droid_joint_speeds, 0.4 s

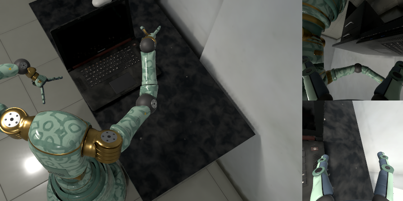R joints 69 23 -34 62 -149 57 -121, 667 -190 145, 81 6 -59, 47 -66 58, 83, tips 0 -49 97, 0 49 97. L joints 101 79 -115 121 -41 56 8, 285 151 91, -21 -79 -57, 98 -18 -11, 83, tips 0 73 79, 0 -72 81. Torso joints 271. Camera -215 -310 1382, 40 3 -91, 23 -97 7

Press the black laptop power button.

[-0.01, -0.10, -0.05, -0.15, -0.07, -0.13, 0.03, 0.00, 0.000, 0.000, 0.000, 0.000, 0.000, 0.000, 0.00, 0.00, 0.00, 0.00, 0.00, -0.01, 0.00, 0.00, 0.000, 0.000, 0.000, 0.000, 0.000, 0.000, 0.000]
